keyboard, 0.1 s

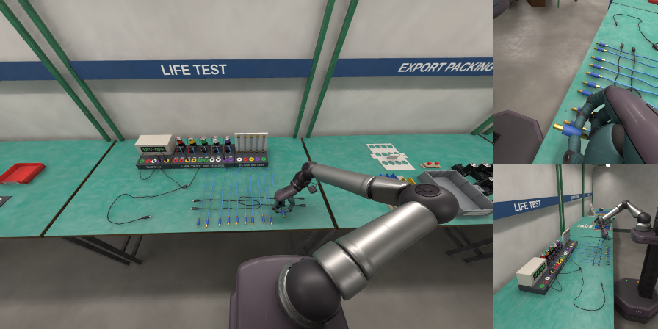R 165 714 345, 2 89 -45, -100 1 -3, 1, tips 18 35 106, 19 58 107, 7 45 62, -10 42 56, -22 42 51. Base. Camera 785, 0 74 67, 100 0 0

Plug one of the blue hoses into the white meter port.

> x1 thumb 1 2 -1 index 0 -2 0
